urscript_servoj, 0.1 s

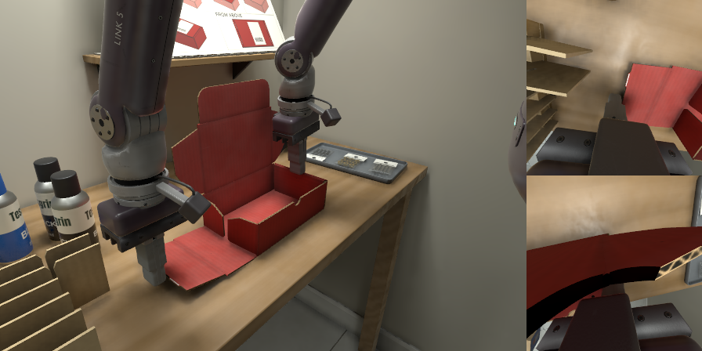R joints -18 54 22 74 -13 33 28, 495 -78 79, 0 -13 -99, 2 -99 13, 0. L joints 12 56 26 75 0 22 -10, 479 278 32, 0 0 -100, 3 -100 0, 0. Torso joints 753. Base. Camera 130 446 347, 60 -68 -41, -75 -67 2
servoj([-0.3106, 0.9354, 0.3876, 1.2870, -0.2278, 0.5840, 0.4833]) # right
rq_move(255) # right
servoj([0.2089, 0.9772, 0.4599, 1.3148, -0.0036, 0.3912, -0.1790]) # left
rq_move(255) # left
set_torso([0.753])
set_base([0.000, 0.000, 0.0000])

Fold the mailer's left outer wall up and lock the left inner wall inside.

servoj([-0.3082, 0.9557, 0.3890, 1.2760, -0.2172, 0.5737, 0.4699]) # right
servoj([0.2081, 0.9809, 0.4568, 1.3100, -0.0039, 0.3961, -0.1782]) # left
set_base([0.000, 0.000, -0.0001])
